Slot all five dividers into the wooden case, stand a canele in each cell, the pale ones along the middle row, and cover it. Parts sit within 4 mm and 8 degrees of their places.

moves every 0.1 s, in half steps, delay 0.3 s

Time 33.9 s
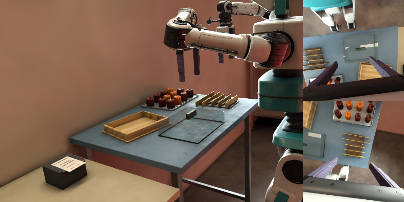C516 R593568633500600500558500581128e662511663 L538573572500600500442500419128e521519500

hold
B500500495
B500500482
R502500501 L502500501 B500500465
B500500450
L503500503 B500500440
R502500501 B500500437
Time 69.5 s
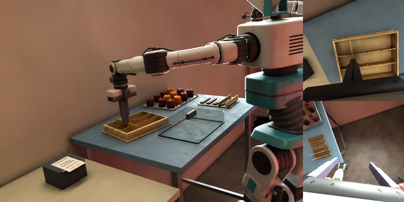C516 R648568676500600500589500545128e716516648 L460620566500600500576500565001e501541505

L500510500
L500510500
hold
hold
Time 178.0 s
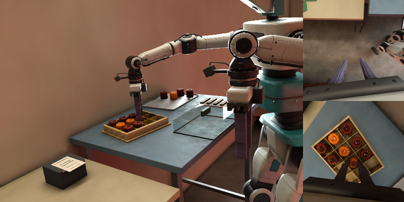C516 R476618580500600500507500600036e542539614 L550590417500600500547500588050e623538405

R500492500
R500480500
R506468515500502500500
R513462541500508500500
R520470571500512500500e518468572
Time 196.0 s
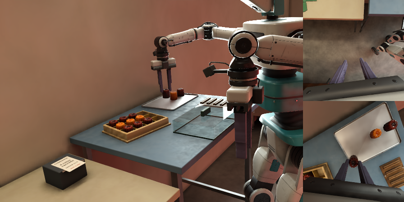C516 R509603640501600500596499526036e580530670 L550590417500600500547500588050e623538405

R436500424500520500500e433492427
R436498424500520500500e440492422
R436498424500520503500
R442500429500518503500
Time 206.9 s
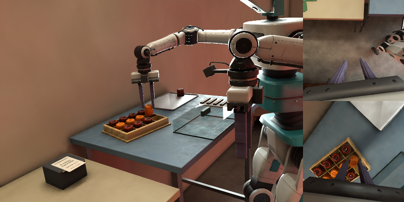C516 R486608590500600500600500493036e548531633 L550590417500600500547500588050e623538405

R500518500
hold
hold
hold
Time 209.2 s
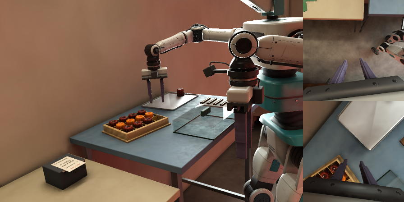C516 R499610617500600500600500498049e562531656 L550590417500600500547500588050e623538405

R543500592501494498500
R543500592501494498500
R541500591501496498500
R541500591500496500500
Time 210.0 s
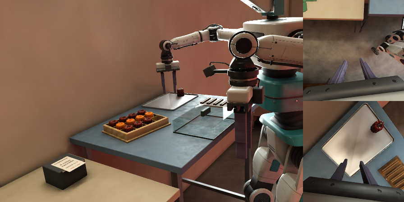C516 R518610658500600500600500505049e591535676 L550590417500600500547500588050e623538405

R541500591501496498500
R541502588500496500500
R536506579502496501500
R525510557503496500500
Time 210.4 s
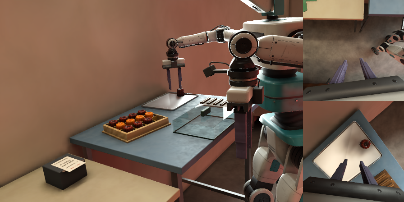C516 R527610679500600500600500509049e602538679 L550590417500600500547500588050e623538405

R511518530
R504518511
R502510501
hold
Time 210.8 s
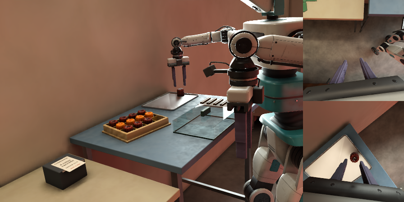C516 R535611696500600500599500512049e609539680 L551590417500600500547500588050e623538405

hold
hold
hold
R497510500
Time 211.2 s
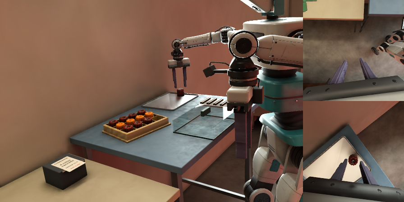C516 R536614697500600500599500512049e609540680 L550590417500600500547500588050e623538405

R497520500
R498526499
R498524499499500502500
R498514499
hold
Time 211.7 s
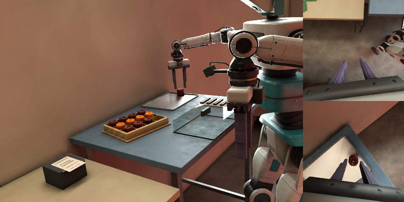C516 R535616698500600500599500512049e608540680 L550590417500600500547500588050e623538405

R500500500
R500500500500500500493
hold
hold
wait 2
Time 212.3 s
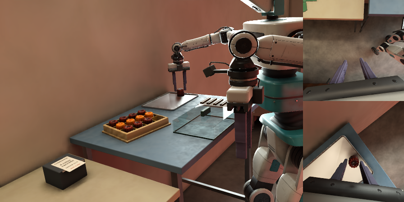C516 R535619697500600500599500512049e608540680 L550590417500600500547500588050e623538405

hold
hold
hold
R500500500500500500493
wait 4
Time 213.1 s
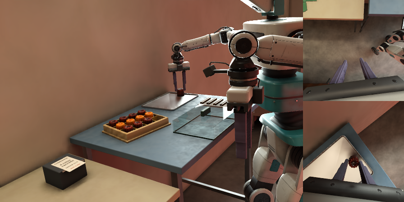C516 R535619697500600500599500512042e608540680 L550590417500600500547500588050e623538405

hold
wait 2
R500488500
R500472500
R500448500
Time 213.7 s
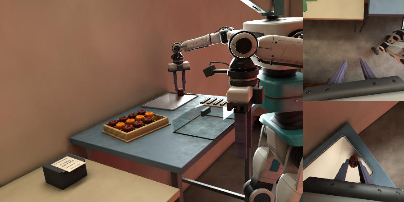C516 R535619697500600500599500512036e608540680 L550590417500600500547500588050e623538405

R496432492
R488440461
R478460430501502498500
R472482412501504498500
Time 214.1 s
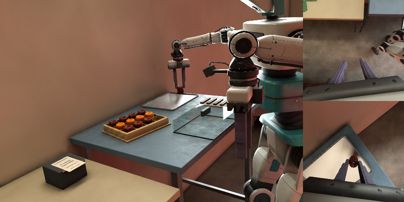C516 R535613697499600500599501512036e608539680 L550590417500600500547500588050e623538405

R468494404498506499500
R468500404e465484492 Le499500502
R468502404500504500500e462478489
R466498402499504502500
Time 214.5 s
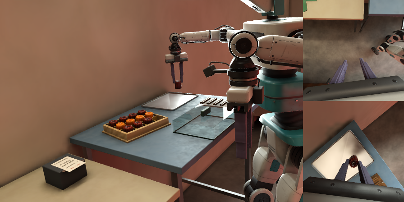C516 R531603687500600501599500511036e606538680 L550590417500600500547500588050e623538405

R469500402497504500500
R469500402497504500500
R469500402500504500500
R468500404500506500500
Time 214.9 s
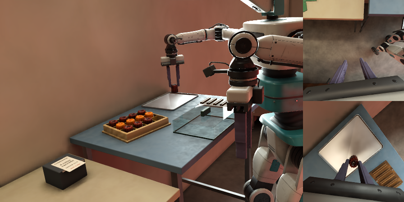C516 R523603662500600501600500507036e597534678 L550590417500600500547500588050e623538405

R468500404
R468498404499504502500e437484461
R468500404499504502500e436482455
R468500404499504502500e437486451
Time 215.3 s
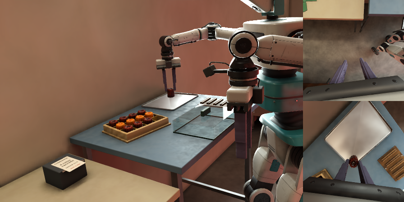C516 R516603640500600501600500503036e584531672 L550590417500600500547500588050e623538405

R468500404498504499500e439486445
R468498404500506500500e442492442
R468498404e443492434
R468500404499504502500
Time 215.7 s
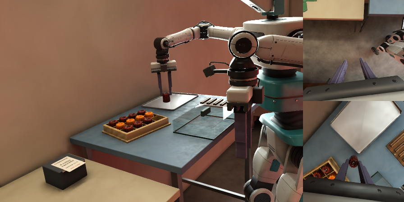C516 R509604619500600501600500500036e570528662 L550590417500600500547500588050e623538405

R468500406499504502500
R472500412499504502500
R476500423499504502500
R482502446
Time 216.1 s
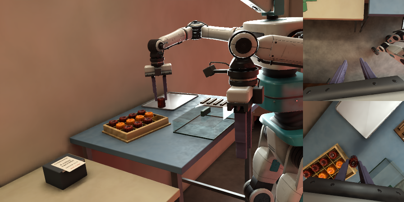C516 R502603597500600501600500496036e556526647 L550590417500600500547500588050e623538405

R489502470
R496502489
hold
R500500500
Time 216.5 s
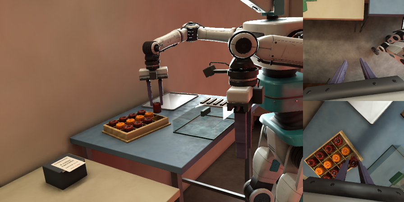C516 R497604580500600500600500494036e549527634 L550590417500600500547500588050e623538405

hold
hold
hold
R500508500
R499518502
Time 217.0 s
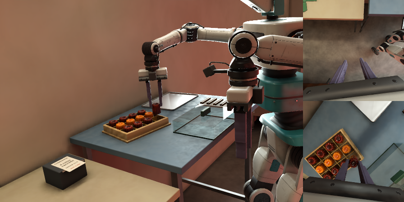C516 R496604579500600500600500494036e548527633 L550590417500600500547500588050e623538405

R499534502
R500546500
R500546500
R499538502500502500500
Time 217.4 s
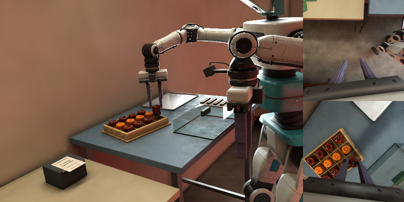C516 R496607579500600500600500494036e548528633 L550590417500600500547500588050e623538405

R500526500
R500518500500500500500
hold
hold
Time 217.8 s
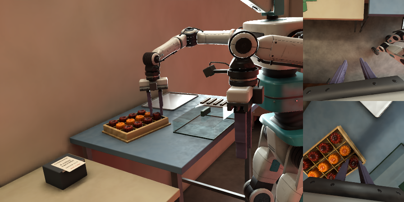C516 R496616579500600500600500493036e547533632 L550590417500600500547500588050e623538405

hold
R500500500500500500513
hold
hold
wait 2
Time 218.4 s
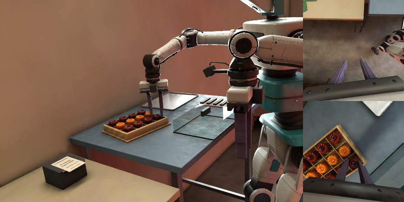C516 R496618579500600500600500493036e547534632 L550590417500600500547500588050e623538405

hold
R500494500
R500482500
R504462498500502500491
R510438498
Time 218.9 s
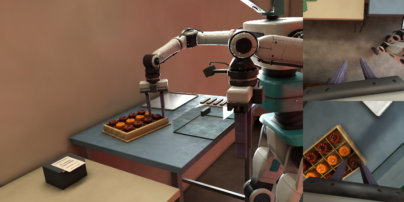C516 R496618579500600500600500493049e547534632 L550590417500600500547500588050e623538405

R530436491500508500500e513460516
R564456482497520500500e518462528
R587476476497526500500
R594490474497528500500
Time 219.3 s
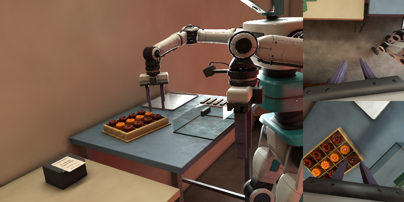C516 R497610579500600500600500492049e548530633 L550590417500600500547500588050e623538405

R598500472497530500500
R598502472497530500500
R598500472497530500500
R598500472497530497500e506484502
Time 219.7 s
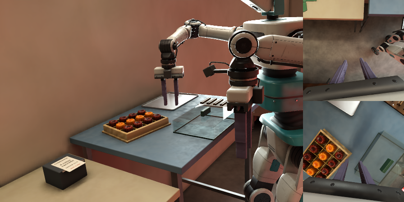C516 R517603573498600498596501472040e552523639 L550590417500600500547500588050e623538405

R593500473497528497500e502482494
R586500475496526499500e499488489
R568502481496520499500e499488492
R541502487498512499500e496494492
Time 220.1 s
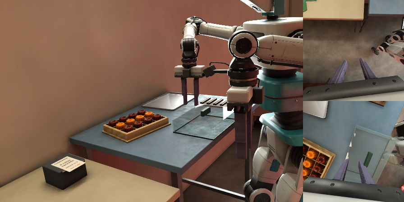C516 R538603567497600497587501451040e554520642 L551590417500600500547500588050e623538405

R521504494500508497500
R508502496
hold
R500500500
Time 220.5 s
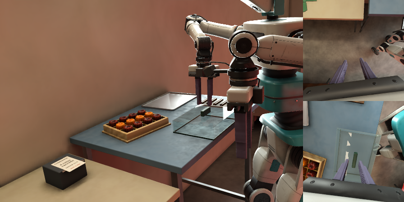C516 R551603563496600495580500440040e554518640 L550590417500600500547500588050e623538405

hold
hold
R500508500
R498518499
R500530497
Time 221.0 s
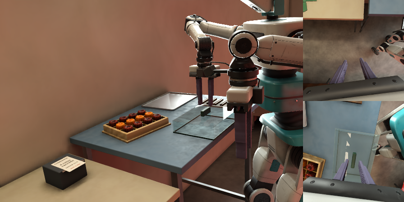C516 R552604563497600495579500439040e554518639 L550590417500600500547500588050e623538405

R498538499
R500532500
R500522500
hold
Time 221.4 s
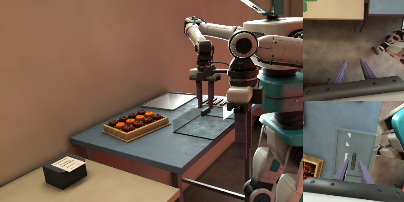C516 R552607563497600495579500439040e553520639 L550590417500600500547500588050e623538405

R500502500
hold
hold
R500500500500500503460
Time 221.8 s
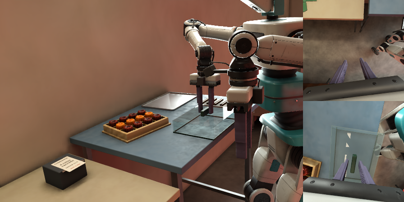C516 R552613563497600495579499439040e551523638 L550590417500600500547500588050e623538405

hold
R500500500500500500500
hold
hold
hold
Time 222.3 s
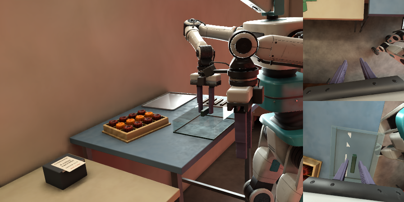C516 R552613563496600495579501439032e551523638 L550590417500600500547500588050e623538405

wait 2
R500488500
R500472500
R500450500
R497432500e516462508
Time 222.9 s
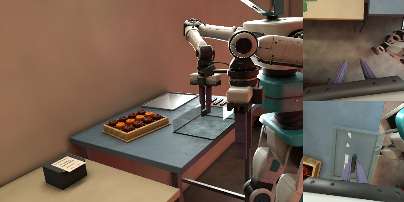C516 R552613563496600495579500439015e551523638 L550590417500600500547500588050e623538405

R479434503e516466508
R458448504500502500500e512482510
R438472509500504500500e505496507
R423492512500506500500e499506504
